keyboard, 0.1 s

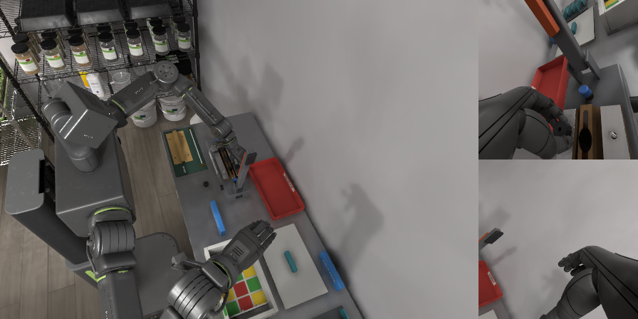R 66 636 243, 33 87 38, 57 -50 65, 81, tips 13 -10 103, 18 89 104, 3 90 105, -11 90 102, -24 88 86. L 63 1044 734, -1 100 1, -85 -1 53, 16, tips 13 -24 104, 20 -53 106, 5 -54 105, -8 -33 48, -18 -33 44. Base. Camera 1978, 5 80 59, 100 -7 0

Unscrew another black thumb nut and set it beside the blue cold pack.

R> d1 L> d1 q9 x15 ring 0 0 -1
